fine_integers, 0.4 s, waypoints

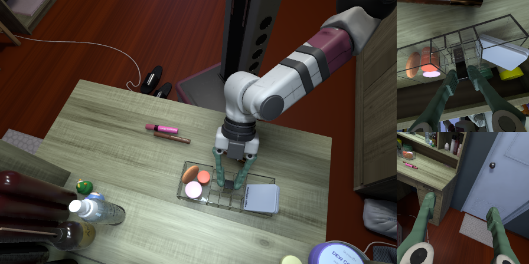R 488 -319 234, 54 79 -29, 83 -56 5, 100. L 340 551 81, 40 50 -77, -76 64 2, 19. Camera 444 629 612, -17 -38 -91, -88 48 -4
48768,-31883,23386,-18981,-10619,-14470,10000,34047,55060,8142,-10427,22686,4029,1933

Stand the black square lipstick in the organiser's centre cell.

48748,-31894,23397,-18977,-10617,-14475,10000,34100,55070,7029,-10420,22680,4021,0
